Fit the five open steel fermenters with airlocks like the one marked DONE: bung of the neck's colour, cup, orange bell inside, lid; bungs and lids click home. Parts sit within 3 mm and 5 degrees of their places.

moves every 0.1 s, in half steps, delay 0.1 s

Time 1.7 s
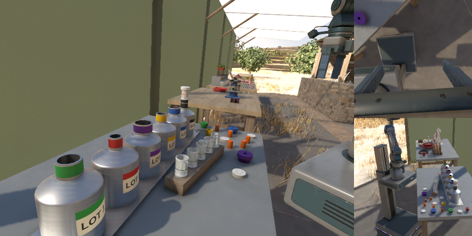C516 R633503423500600500583501556110e626411343

hold
hold
R487494516500496500460
R472494534500492500500
R454512557500486500500
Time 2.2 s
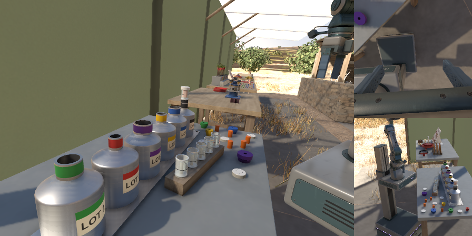C516 R633503424500600500583501556108e626411344

R445536569500484500500
R439552575500482500500
R439560575500482500500
R440562573502482501500
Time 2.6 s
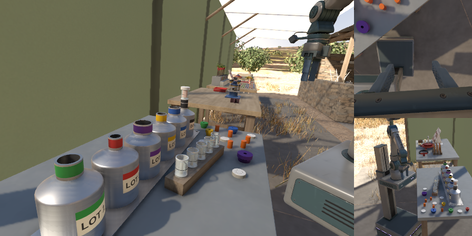C516 R622509437500600499576501565070e621411358

R442564572502482501500
R442566572502480501500
R443566570500482500500
R445568571500482500500
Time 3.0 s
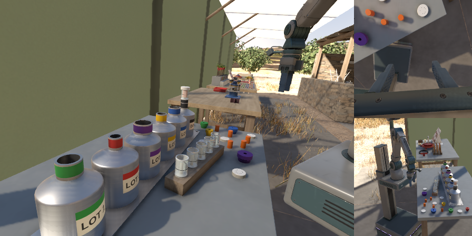C516 R611521451500600499567501574070e614416378

R445568569502482501500
R446570567502482501500
R446570567502482501500
R446572567502482501500
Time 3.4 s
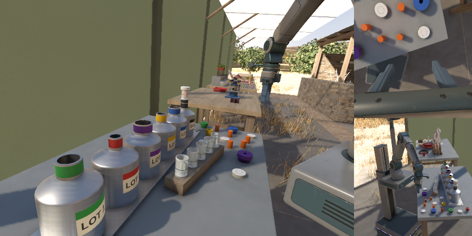C516 R599535465500600499558500582070e606425395

R446572567502482501500
R447574565502482501500
R449574566500482500500
R450576562500482500500
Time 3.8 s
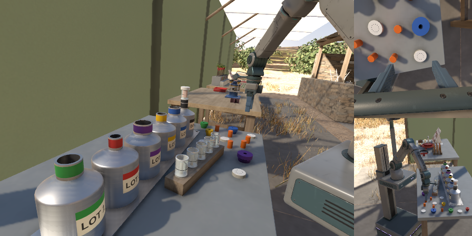C516 R589550479500600500547500588070e600437411

R453574559502484501500
R463566546502488501500
R474552533502492501500
R487530516
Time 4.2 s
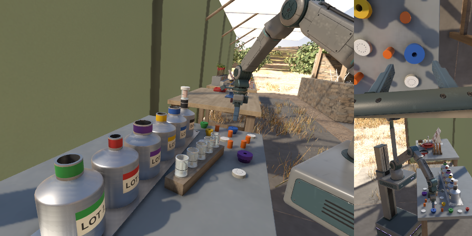C516 R579565490500600499536501593070e595453423

hold
hold
hold
hold
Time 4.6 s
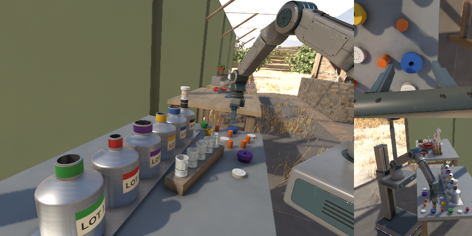C516 R577569493500600500535500594070e594457425

R507522494
R511544489
R510554491
R504544495
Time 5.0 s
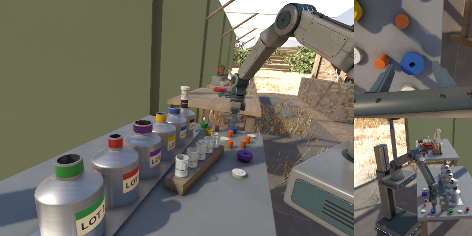C516 R579574491500600500535500594070e595458426

R501526498
R500510500
hold
R500500500500500500467
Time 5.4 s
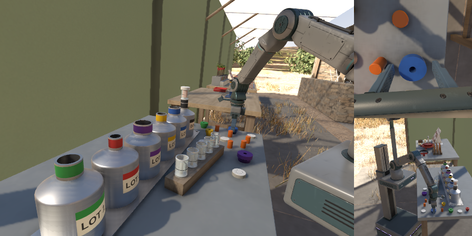C516 R579579491500600500535500594070e594461427

hold
hold
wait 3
R495472496
R488442491
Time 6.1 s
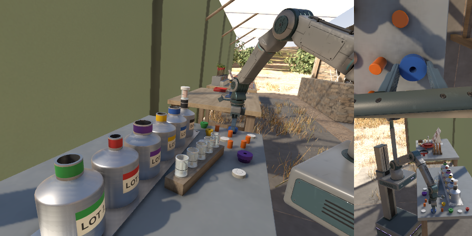C516 R579579491500600500535500594048e594461427

R467418481
R447416466
R425420456
R416426450
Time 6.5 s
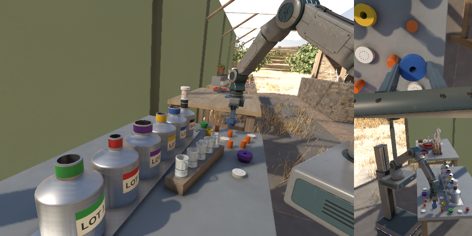C516 R573565487500600500535500594048e593452421

R413434447
R411440446e458468447
R408444445
R407448442
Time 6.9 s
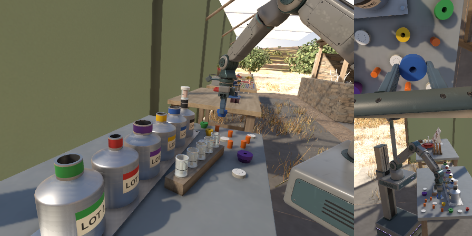C516 R556552477500600500535500594048e585444410

R406450444
R407454442
R402456443
R403460441
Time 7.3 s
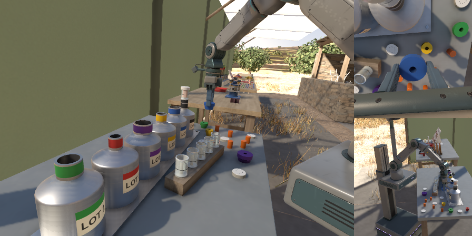C516 R537541466500600500535500594048e578440401

R403462441
R401464440
R401470440
R405476442
